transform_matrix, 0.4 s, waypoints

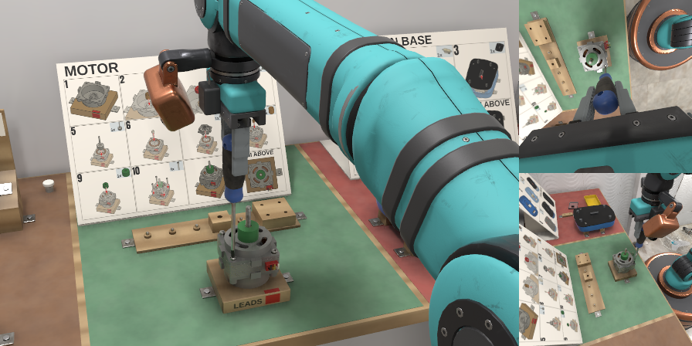R 492 -61 256, 0 0 -100, -99 16 0, 33. Camera -180 280 655, 76 -43 -49, -48 -88 2
matrix: -0.158 -0.987 0.002 0.492 -0.987 0.158 -0.003 -0.061 0.003 -0.002 -1.000 0.256; gripper: 0.033

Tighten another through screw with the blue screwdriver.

matrix: 0.160 -0.987 -0.010 0.492 -0.987 -0.160 -0.003 -0.062 0.001 0.010 -1.000 0.251; gripper: 0.001
